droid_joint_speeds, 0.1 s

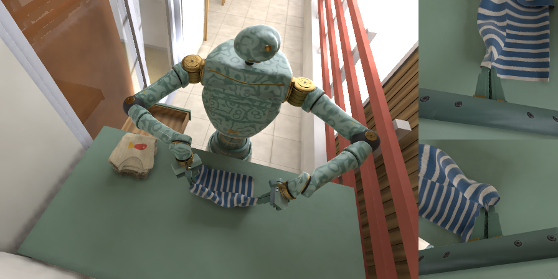R joints 85 41 -79 110 101 -90 53, 511 -116 932, 23 26 -94, 67 -74 -5, 3. L joints 100 57 -104 106 -85 53 110, 512 176 928, 16 -58 -80, -98 1 -20, 2. Torso joints 286. Base. Camera 886 12 1811, -57 -11 -82, -25 97 5

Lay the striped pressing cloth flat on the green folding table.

[-0.24, -0.13, 0.04, -0.38, -0.42, 0.31, -0.38, 0.97, -0.05, -0.30, -0.19, -0.43, 0.07, -0.26, -0.13, 1.00, -0.001, 0.000, 0.000, 0.00]
